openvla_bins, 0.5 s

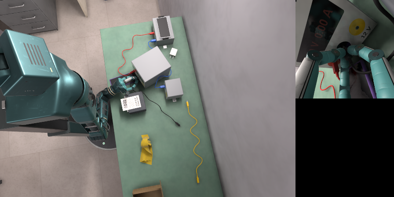R -81 -126 1254, 79 -43 44, -29 36 89, 8, tips 0 -7 149, 13 8 152, -12 7 152. Base. Camera 1253, 0 -19 -98

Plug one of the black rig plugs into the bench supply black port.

120 131 129 123 119 131 45 128 118 131 132 131 129 123 132 129 128 128 128
